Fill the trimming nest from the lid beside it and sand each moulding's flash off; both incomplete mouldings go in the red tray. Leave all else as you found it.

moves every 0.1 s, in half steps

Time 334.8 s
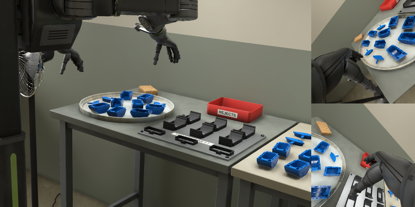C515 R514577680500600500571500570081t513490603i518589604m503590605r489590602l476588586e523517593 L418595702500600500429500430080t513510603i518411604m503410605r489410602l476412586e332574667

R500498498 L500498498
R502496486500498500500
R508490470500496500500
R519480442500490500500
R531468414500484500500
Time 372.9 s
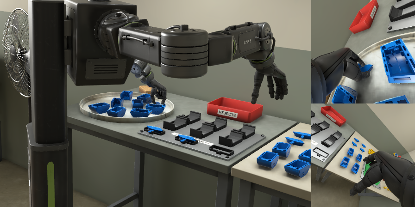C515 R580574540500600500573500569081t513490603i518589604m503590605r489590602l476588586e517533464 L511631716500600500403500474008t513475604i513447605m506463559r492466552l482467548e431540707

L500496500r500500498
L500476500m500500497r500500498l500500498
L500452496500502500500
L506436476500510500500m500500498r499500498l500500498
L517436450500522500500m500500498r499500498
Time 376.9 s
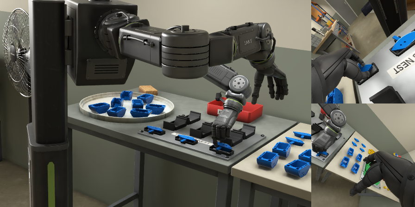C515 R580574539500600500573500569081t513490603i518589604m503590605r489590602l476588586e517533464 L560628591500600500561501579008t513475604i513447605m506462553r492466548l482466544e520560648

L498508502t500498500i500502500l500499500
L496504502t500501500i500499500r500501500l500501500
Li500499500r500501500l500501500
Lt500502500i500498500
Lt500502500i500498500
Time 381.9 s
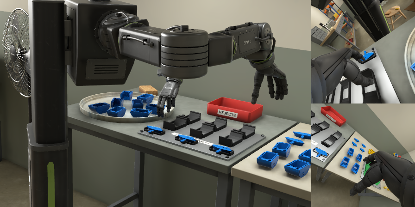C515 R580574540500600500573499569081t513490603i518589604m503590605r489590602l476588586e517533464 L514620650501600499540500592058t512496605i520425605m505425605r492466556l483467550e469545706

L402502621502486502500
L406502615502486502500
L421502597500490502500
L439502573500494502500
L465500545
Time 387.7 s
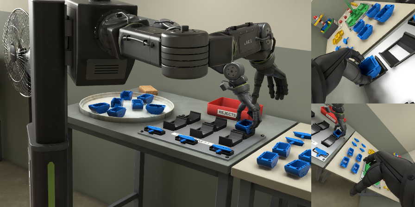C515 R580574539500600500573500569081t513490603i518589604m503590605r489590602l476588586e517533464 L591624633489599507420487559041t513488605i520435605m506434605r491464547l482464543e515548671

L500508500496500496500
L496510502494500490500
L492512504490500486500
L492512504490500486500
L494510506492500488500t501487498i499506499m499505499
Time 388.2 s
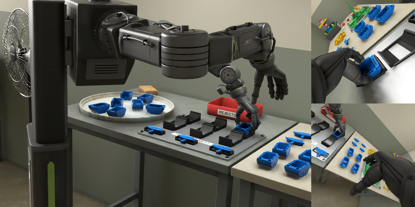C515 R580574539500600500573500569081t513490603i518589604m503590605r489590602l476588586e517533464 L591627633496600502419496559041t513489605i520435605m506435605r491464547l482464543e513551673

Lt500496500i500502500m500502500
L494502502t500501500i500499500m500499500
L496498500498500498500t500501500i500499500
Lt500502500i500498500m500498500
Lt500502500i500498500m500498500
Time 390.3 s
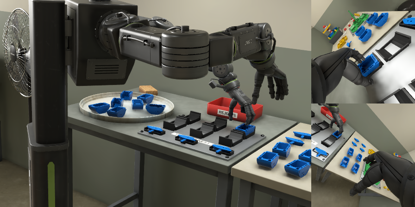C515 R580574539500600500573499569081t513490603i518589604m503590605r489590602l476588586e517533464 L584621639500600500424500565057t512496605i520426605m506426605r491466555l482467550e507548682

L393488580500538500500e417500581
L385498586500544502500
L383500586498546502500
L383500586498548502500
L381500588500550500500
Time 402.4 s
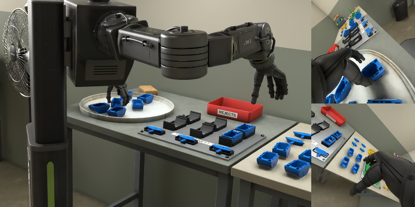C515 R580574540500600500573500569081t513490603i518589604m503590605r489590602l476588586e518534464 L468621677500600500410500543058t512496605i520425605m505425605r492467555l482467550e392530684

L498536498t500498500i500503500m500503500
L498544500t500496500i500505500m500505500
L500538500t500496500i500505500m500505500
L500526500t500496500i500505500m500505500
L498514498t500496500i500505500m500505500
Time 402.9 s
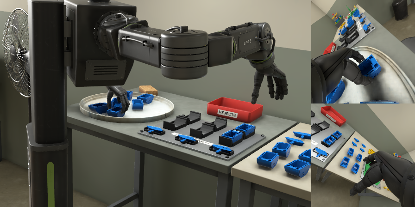C515 R580574540500600500573500569081t513490603i518589604m503590605r489590602l476588586e518534464 L468629677500600500410500543047t513491605i520432605m505432606r492467555l482467550e396533688

L498506500t500496500i500505500m500505500
Lt500496500i500505500m500505500
Lt500498500i500501500m500501500
Lt500492499i500503500m500503499r500500499l500500499
Lt501486498i499505499m500506498r500500497l500500498
Lt501484498i499507499m500507498
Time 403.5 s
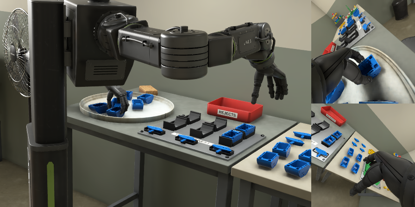C515 R580574540500600500573500569081t513490603i518589604m503590605r489590602l476588586e518534464 L468629677500600500410500543041t513489604i520435605m505435605r492467554l482467548e396533689

Lt501484498i499509499m500509498r500500497l501500498
Ll501499498
Lr500500498
L500496498r500500498l500500498
L498476498
L502454500r500500498l500500498
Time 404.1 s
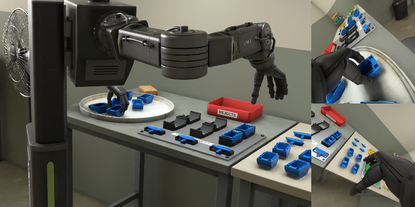C515 R580574540500600500573500569081t513490603i518589604m503590605r489590602l476588586e518534464 L468627677500600500410500543041t513489605i520435605m506435605r492467550l482466545e396532688

L520438500
L548436497500502502500e510488508
L590454497500504502500t501483497r499499499l500499499e551508547
L626474498502506504500e593532579
L648492498502508504500e625546594
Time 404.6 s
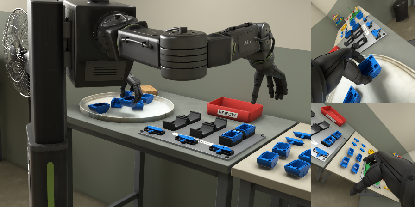C515 R580574539500600500573499569081t513490603i518589604m503590605r489590602l476588586e518534464 L485617677498600501411498546041t513489604i520435605m506435605r491466548l482465543e402532693

L656496496502508504500e643548584
L656498488502510502500t501484498r500499499
L654498480504510502500
L654498470504510502500
L651498462504510504500
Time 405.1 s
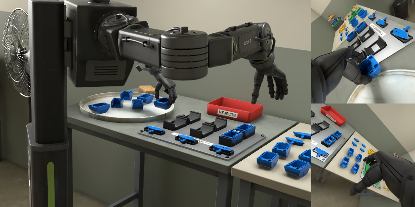C515 R580574540500600500573500569081t513490603i518589604m503590605r489590602l476588586e517534464 L516617674495600502414494551041t513489604i520435605m506435605r492465547l482465543e435541708

L647498452504510504500
L645498444504510504500e666514490
L641498434504508502500e664510474
L637500430504508502500e661510458
L633506428504508502500e649512446
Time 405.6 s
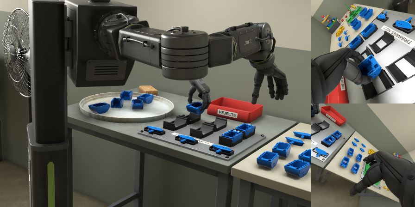C515 R580574540500600500573500569081t513490603i518589604m503590605r489590602l476588586e517534464 L551617660490599506419489558041t513489604i520435605m506435605r492465547l482465543e472544706

L621514432502508502500
L591528449502506500500
L556538469
L524532488
hold
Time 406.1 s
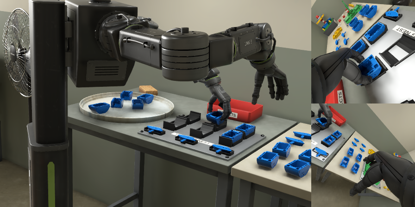C515 R580574539500600500573500569081t513490603i518589604m503590605r489590602l476588586e517534464 L567623651490599507421488560041t513489604i520435605m506435605r492465547l482465543e492549695

L498506500
hold
hold
hold
L500500500500498502500
L500506500
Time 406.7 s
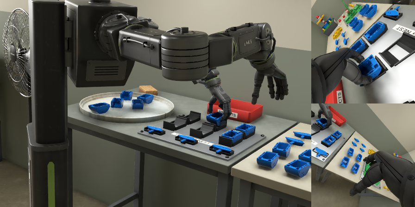C515 R580574539500600500573500569081t513490603i518589604m503590605r489590602l476588586e517534464 L567623651490599507421488560041t513489604i520435605m506435605r492465547l482465543e492549695

L500510500
L500510498498500498500
L500508498496500496500
L496510500492500490500
L492512504490500486500
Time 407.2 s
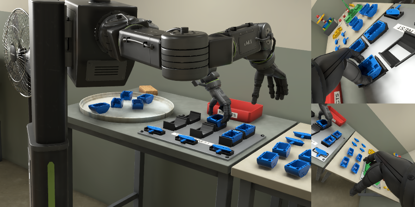C515 R580574539500600500573500569081t513490603i518589604m503590605r489590602l476588586e517534464 L568625651490599506420489560041t513489605i520436605m506436605r492465547l482465543e492551695

L492512506490500486500
L492510506492500488500t501487498i500505499m499505499r500499500
L494508504t500496500i500502500m500502500
Lt500501500i500499500m500499500r500501500
Lt500501500i500499500r500501500
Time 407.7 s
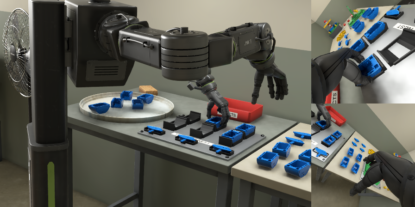C515 R580574540500600500573500569081t513490603i518589604m503590605r489590602l476588586e517534464 L567628652499600500420499560043t513491605i520435606m506435606r492465547l482465543e488554696

Lt500502500i500498500m500498500
Lt500502500i500498500m500498500
Lt500505500i500493500m500493500r500500501l500500501
Lt500503500m500494500l500501503
Lt500501500i500496500r500501505
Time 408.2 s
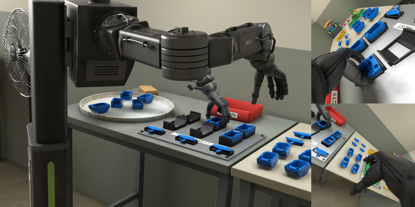C515 R580574540500600500573500569081t513490603i518589604m503590605r489590602l476588586e517534464 L567628652499600500420499560055t512495605i520428606m506428606r492466549l482466545e488554696

Lt500499500r500501504l501502503
Ll501501503
Lr500500502l501501502
hold
Lr500500502l500500501
Ll500500501
Lr500500502l500500501
L496494500t500502500i500498500m500498500l500500501
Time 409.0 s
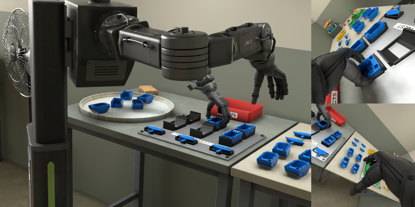C515 R580574540500600500573500569081t513490603i518589604m503590605r489590602l476588586e517534464 L567628652499600500420499560054t512494605i520427606m506427605r492467555l482468549e488554696

L494478502
L486462508
L460456529500492500500
L431462549500484500500
L401476569500476500500e397470550
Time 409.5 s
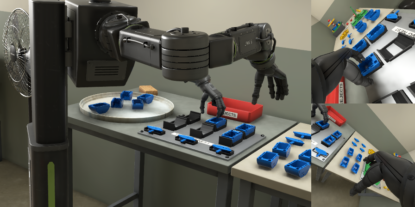C515 R581574539500600500573500569081t513490603i518589604m503590605r489590602l476588586e517534464 L559621657499600500417499555058t512496605i520426606m506425605r492467555l482468550e481550701

L385488582500470500500
L377498588498468500500
L375502588498466500500
L375502588500464500500
L375502588500462502500
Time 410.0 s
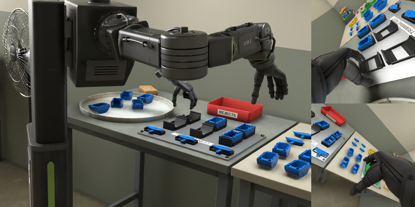C515 R580574540500600500573500569081t513490603i518589604m503590605r489590602l476588586e517534464 L533620677500600499405501532058t512496605i520426606m506425605r492467555l482468550e451545709

L375500588500462502500
L375500588500462502500
L375500588502464500500
L377500588502466500500
L379502586500468500500e397464462
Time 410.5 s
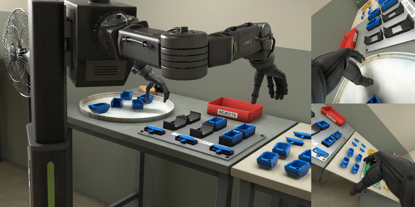C515 R580574540500600500573500569081t513490603i518589604m503590605r489590602l476588586e517534464 L506620696501600500400501505058t512496605i520426606m506425605r492467555l482468550e422537705

L383502584500470502500e409466457
L403500569500476502500
L427500551502482502500
L458498531
hold
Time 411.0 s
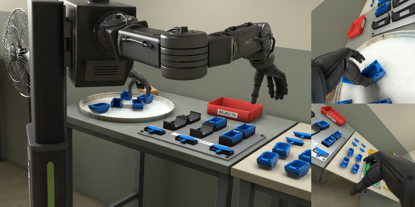C515 R580574540500600500573500569081t513490603i518589604m503590605r489590602l476588586e518534464 L489620708500600500400500490058t512496605i520426606m506425605r492467555l482468550e408531698

L494498504
L498500500500500500500
L498500498
hold
L498502498
L498518498
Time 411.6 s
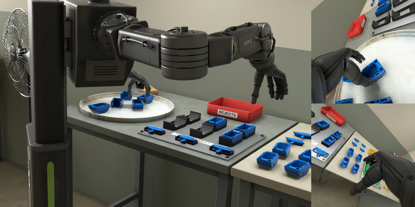C515 R580574540500600500573500569081t513490603i518589604m503590605r489590602l476588586e518534465 L488621709500600500401500490058t512496605i520426606m506425605r492467555l482468550e408530698

L496534498t500498500i500501500m500503500
L496540498t500495500i500504500m500505500
L496538498m500505500
L498526498t500496500i500504500m500505500
L498516498t500496500i500504500m500505500
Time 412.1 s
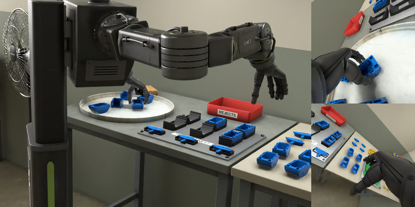C515 R580574540500600500573500569081t513490603i518589604m503590605r489590602l476588586e518534464 L488628709500600500401500490049t513492605i520429606m506430606r492467555l482468550e411534700

Lt500496500i500504500m500505500
Lt500496500i500505500m500506500
Lt500501500i500505500m500500499
Lt500500499i500501500m500501500
Lt500493499i499502499m500503499r500500499
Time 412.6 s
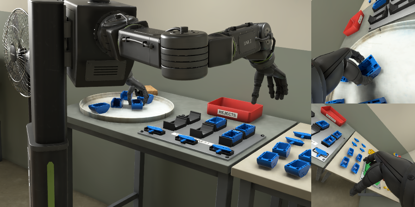C515 R580574540500600500573500569081t513490603i518589604m503590605r489590602l476588586e518534464 L488629709500600500401500490044t512491604i520435606m506434605r492467555l482468550e412534700

Lt501486499i499504499m500507499r500500498l500500498
Lt501483498i499507499m499508498r500500497l501500498
hold
Lt501484498i500508499m500509498r500500498l501499498
L500496500r500500498
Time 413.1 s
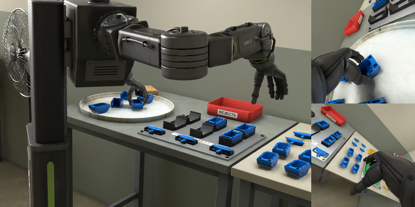C515 R580574540500600500573500569081t513490603i518589604m503590605r489590602l476588586e518534465 L488629709500600500401500490041t513489604i520435605m505435605r492467552l483467547e412534700

L500476500r500500498l500500498
L500454496
L510438484500504500500m499509498r500500498l500500498
L525436464500508500500
L553452433500516502500
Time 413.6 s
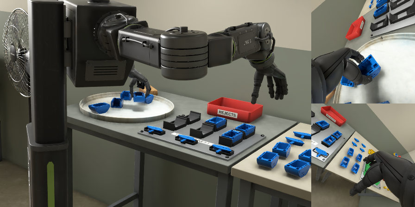C515 R580574540500600500573500569081t513490603i518589604m503590605r489590602l476588586e518534464 L491619705500600500400500493041t513489604i520435605m505435605r492467549l482467545e409530698

L575472407500522504500r500499498l500499499
L590488391498528504500
L594494385500532504500
L594498383500534504500
L594498381500536504500r499499499l500499499
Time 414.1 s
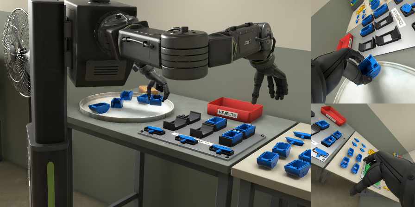C515 R580574540500600500573500569081t513490603i518589604m503590605r489590602l476588586e518534464 L511617681496600501401496515041t513489604i520435605m505435605r492466548l482466544e424537706

L594498381500536506500
L594498381500536506500e650536518
L594498381502536504500
L594498383502536504500
L594498381502536504500
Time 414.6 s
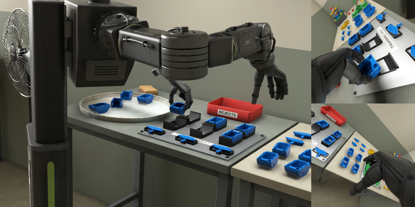C515 R580574540500600500573500569081t513490603i518589604m503590605r489590602l476588586e517534464 L532617655492600504410491542041t513489604i520435605m505435605r491465547l482465543e456546709

L594498381502534504500
L590504385502532502500e649516448
L582514395502526502500
L559528421500518500500
L535538451500510500500
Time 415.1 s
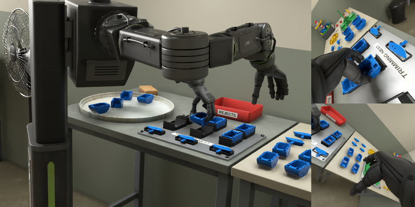C515 R581574539500600500573500569081t513490603i518589604m503590605r489590602l476588586e517534464 L550620632490599507420488559041t513489604i520435605m505435605r491465547l482465543e487550698

L514530480
hold
hold
L498502502
hold
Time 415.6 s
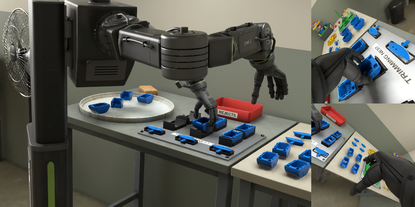C515 R580574539500600500573500569081t513490603i518589604m503590605r489590602l476588586e517534464 L551623631490599507421488560041t513489604i520435605m505435605r491465547l482465543e490553695

hold
L498500500502504500500
L498502498502506502500
L500508498
L500512498
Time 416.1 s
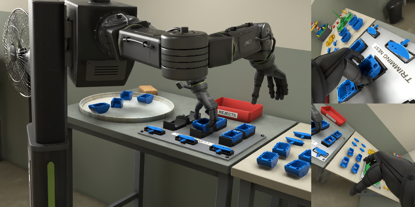C515 R580574539500600500573500569081t513490603i518589604m503590605r489590602l476588586e517534464 L552624631490599508423487562041t513489604i520435605m505435605r491465547l482465543e491553695

L500510498500500498500
L500508500498500496500
L496508502494500490500
L494512504490500486500
L492514504490500486500
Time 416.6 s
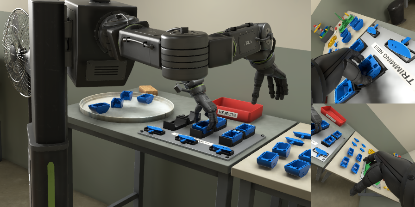C515 R580574539500600500573500569081t513490603i518589604m503590605r489590602l476588586e517534464 L552627631495600505422493562041t513489604i520435605m505436605r491465547l482465543e489555695

L492512504492500488500t500487498i499505499m500506498r500499500
Lt500496500i500502500m500502500
L496502502t500501500i500499500m500499500r500501500
L496500502498500498500t500501500i500499500m500499500r500501500
Lt500502500i500498500m500498500
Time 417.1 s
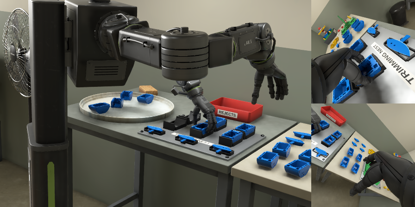C515 R580574539500600500573500569081t513490603i518589604m503590605r489590602l476588586e517534464 L551628631500600501422499562045t512491605i520433605m505434605r492465547l482465543e486557697

Lt500502500i500497500m500498500
L498498500500500500500t500505500i500494500m500494500r500500501l500501501
Lt500503500r500500503
Lt500501500r500501503l500501504
Lr500501505
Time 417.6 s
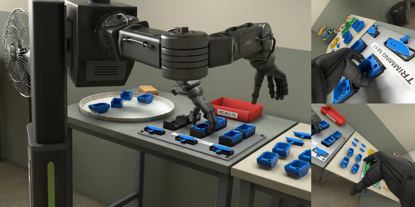C515 R580574539500600500573500569081t513490603i518589604m503590605r489590602l476588586e517534464 L551628631500600501422499562054t512495605i520427605m505428605r492466550l482466545e486557697

hold
Lr500500503l501501503
Lr500500503
Lr500500502l501501502
hold
Ll500500501
L498496502t500502500i500498500m500498500
L496480504
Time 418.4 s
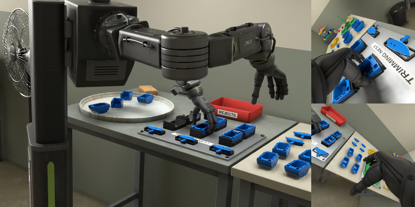C515 R580574539500600500573500569081t513490603i518589604m503590605r489590602l476588586e517534464 L551628631500600501422499562055t512495605i520427605m505427605r492467555l482467550e486557697

L492464512
L479456536500498500500
L463460567500496500500
L447474597
L438488617500494500500e399462543
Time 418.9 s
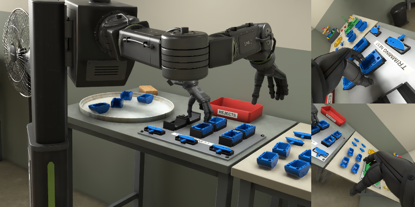C515 R580574539500600500573500569081t513490603i518589604m503590605r489590602l476588586e517534464 L546620641500600501421499561057t512496605i520426605m505426605r492467555l482467550e476551703

L432498625498494500500e391462538
L430500627500492500500e390466528
L432502627500492500500
L432500627500492500500
L432500627500492502500
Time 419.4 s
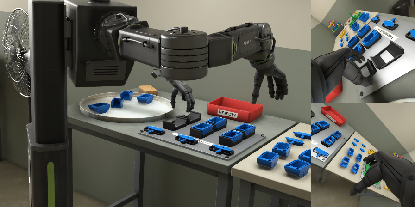C515 R580574540500600500573500569081t513490603i518589604m503590605r489590602l476588586e517534464 L531620669500600501418500557058t512496605i520426605m505426605r492467555l482467550e451544709

L432500627500492502500
L432500627500492500500
L432500625500494500500
L432500625500494500500
L432500625500494500500
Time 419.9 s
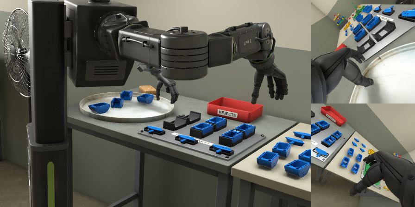C515 R580574540500600500573500569081t513490603i518589604m503590605r489590602l476588586e517534464 L517620697500600500414500552058t512496605i520426605m505426605r492467555l482467550e433540708

L432500625500492500500
L432500625500492500500
L434500623500494500500
L438500619502494500500
L447500597502496500500
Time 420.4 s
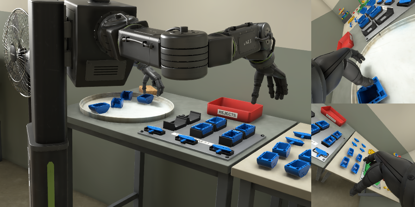C515 R580574540500600500573500569081t513490603i518589604m503590605r489590602l476588586e517534464 L502621725500600499412501547058t512496605i520426605m505426605r492467555l482467550e428539707

L461500571
L477498538
L490498516
hold
hold
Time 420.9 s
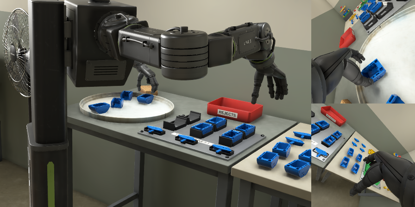C515 R580574540500600500573500569081t513490603i518589604m503590605r489590602l476588586e517534464 L497621735500600500411500546058t512496605i520426605m505426605r492467555l482467550e429539707

hold
hold
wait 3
L498510498500498500500
L496520498t500497500i500503500m500503500
L496532498t500495500i500505500m500505500
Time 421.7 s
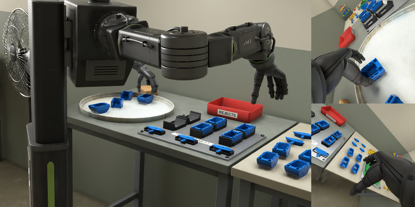C515 R580574540500600500573500569081t513490603i518589604m503590605r489590602l476588586e517534464 L497623735500600500411500545055t512495605i520427605m505427605r492467555l482467550e430540707

L496536498i500505500m500505500
L498532498t500496500i500505500m500505500
L498524498t500496500i500505500m500505500
L498514498t500496500i500505500m500505500
Lt500501500i500505500m500505500
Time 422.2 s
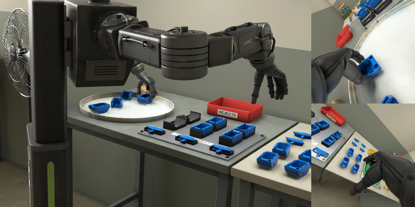C515 R580574540500600500573500569081t513490603i518589604m503590605r489590602l476588586e517534464 L497629735500600500411500545043t512490605i520434605m505434606r492467555l482467550e433542708

Lt500497500i500501500m500501500
Lt501490499i499503500m500503499r500500499l500500499
Lt501483498i499505499m500505498r500500497l501500498
Lt501483498i499506499m500506498
Lt501483498i499508499m500508498l501500498
Lr500500498l501500498
Lr500500498
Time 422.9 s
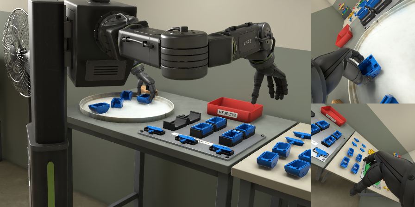C515 R580574540500600500573500569081t513490603i518589604m503590605r489590602l476588586e517534464 L496629735500600500411500545041t513489605i520435605m506435605r492467552l483467547e433542708

L500496498r500500498l500500498
L500478498
L500458496r500500498l500500498
L508440486
L518436470500502500500
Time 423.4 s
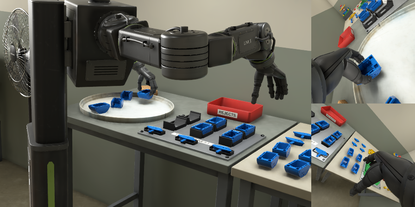C515 R580574540500600500573500569081t513490603i518589604m503590605r489590602l476588586e517534464 L497623734500600500411500545041t513489605i520435605m506435605r492467549l482467544e430540707

L541450441502504502500
L561468413502506504500i500508499r500499499l500499499
L576484393502508504500
L582492385502508504500
L582498381502510504500
